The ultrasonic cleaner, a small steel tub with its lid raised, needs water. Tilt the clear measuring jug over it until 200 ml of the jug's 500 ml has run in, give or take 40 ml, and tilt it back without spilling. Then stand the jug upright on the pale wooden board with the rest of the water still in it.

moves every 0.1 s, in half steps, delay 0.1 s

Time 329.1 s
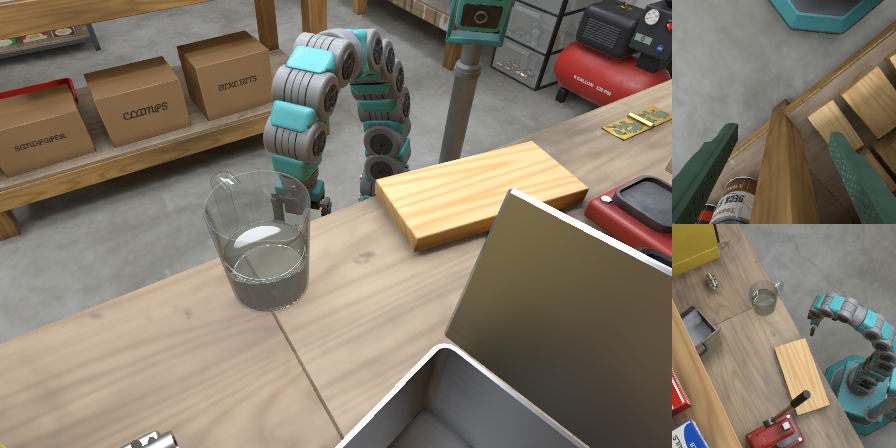C545 R481664404500600500597500474080e505592459

hold
R500494500
R500482500e500484500
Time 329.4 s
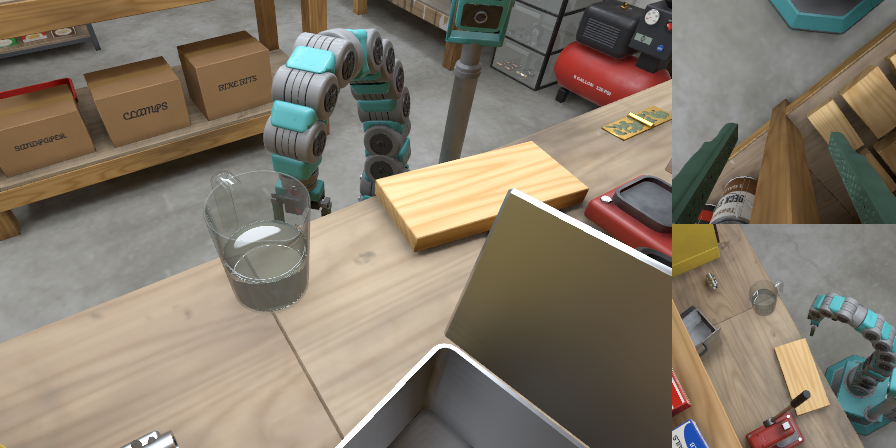C545 R481663404500600500597500474080e505592459

R499468502e500466500
R499456502e500456500
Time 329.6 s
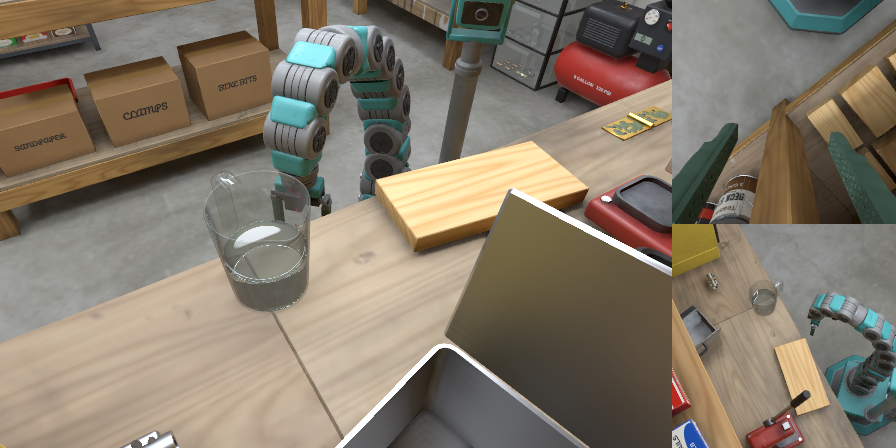C545 R481660404500600500597500474080e505588459

R500448500e500454500
R500450500e500456500
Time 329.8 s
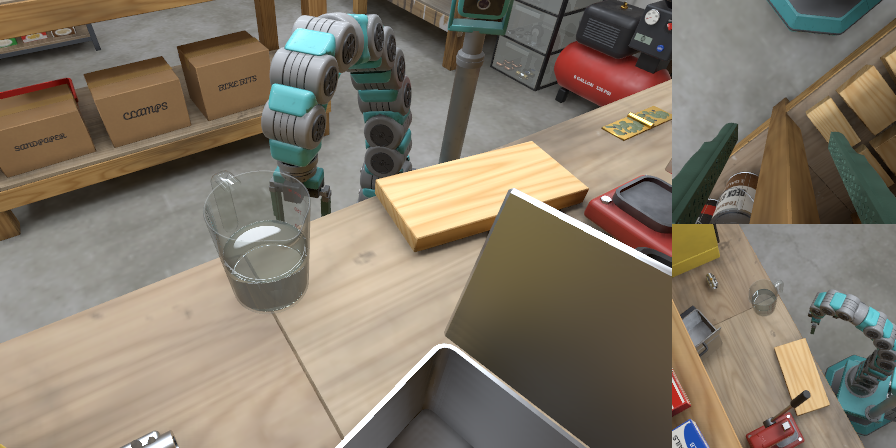C545 R481654404500600500597500474080e505583459

R499456502e500458500
R499460502e500460500
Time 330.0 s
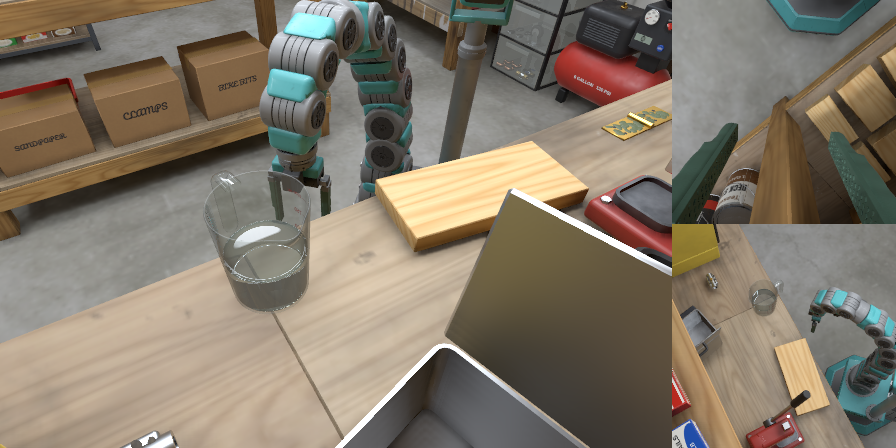C545 R481649404500600500597500474080e506578459

R500462500e500460500
R500462500e500460500
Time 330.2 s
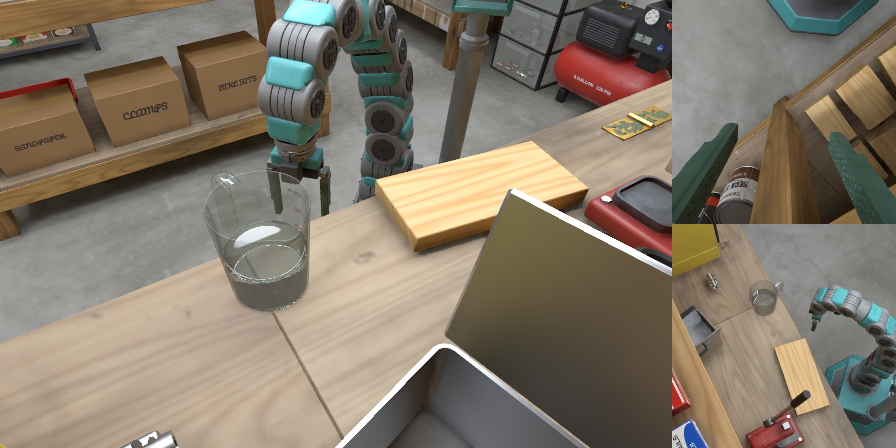C545 R481644404500600500597500474080e505573459

R500466500e500462500
R499480502e497472501
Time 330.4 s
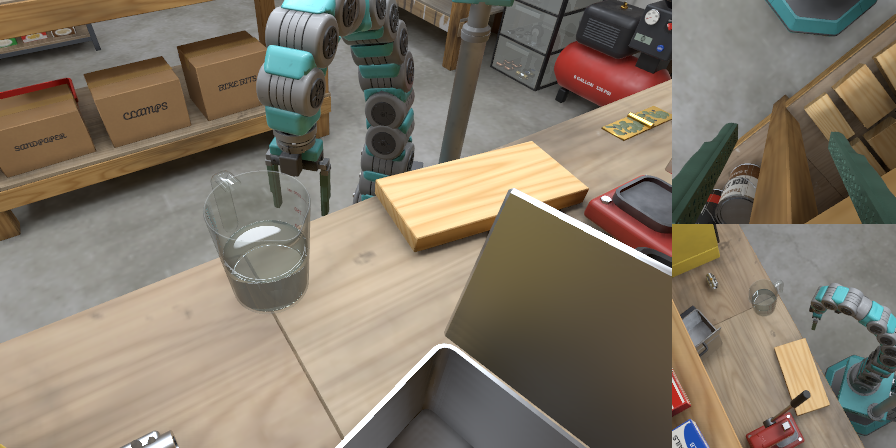C545 R481640404500600500597500474080e505569459

hold
hold
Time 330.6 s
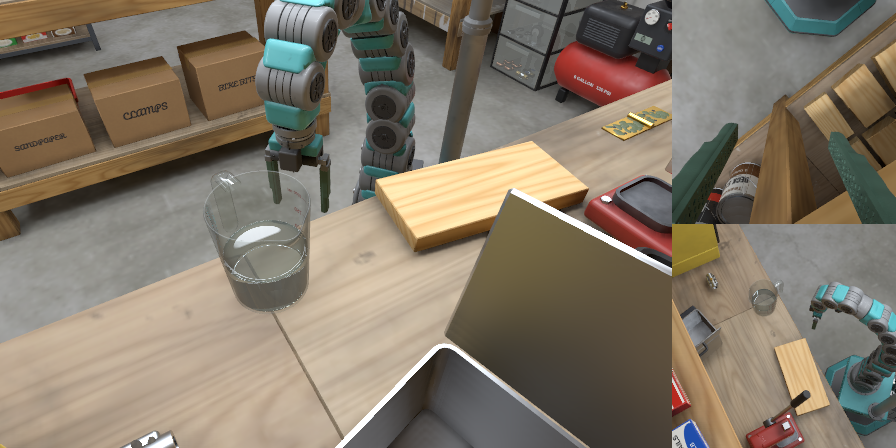C545 R481640404500600500597500474080e505567459

hold
hold
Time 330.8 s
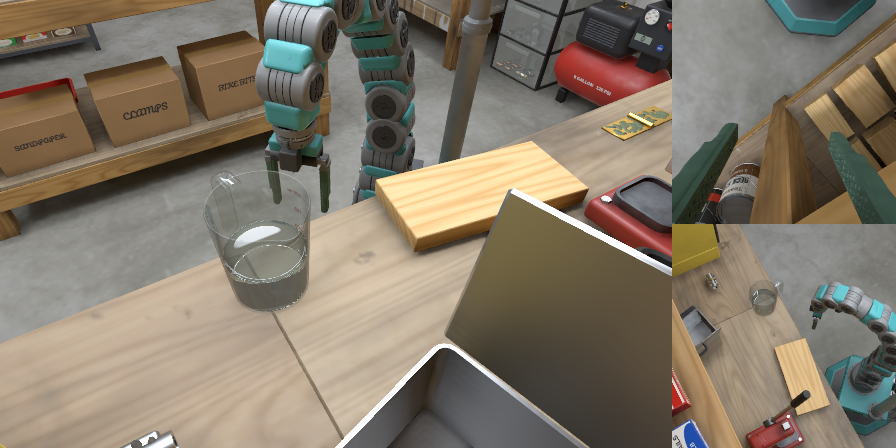C545 R481640404500600500597500474080e505568459

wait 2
Re513498493
Re521496491
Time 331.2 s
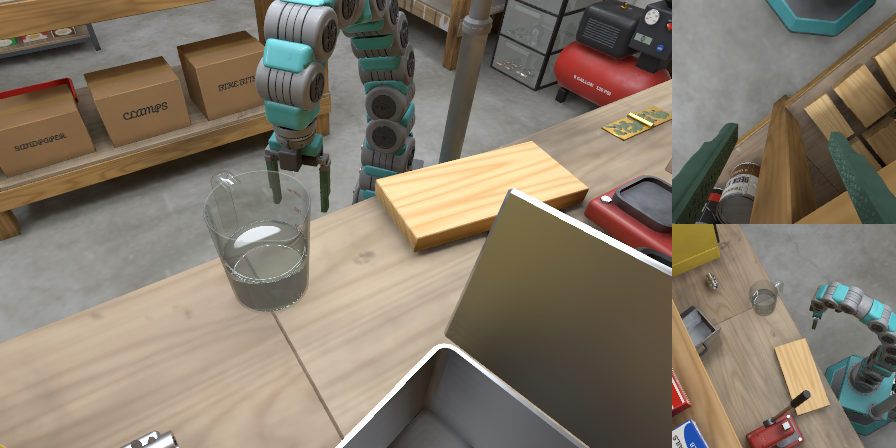C545 R481640404500600500597500474080e506567459

Re519496490
R498498499498502499460
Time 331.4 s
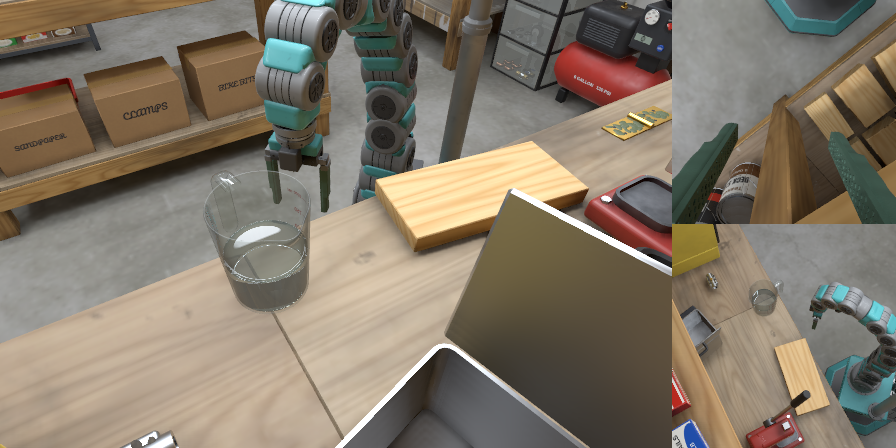C545 R481640404500600500597500474080e509567458

R498498499497508498460
R499498497494518494460
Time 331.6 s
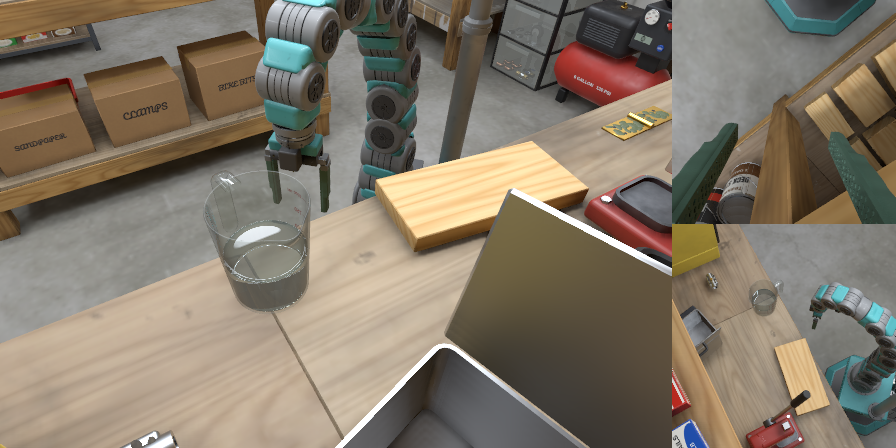C545 R481640404500600499596499473080e509567458

R500496496491526492500
R500492496487534490460
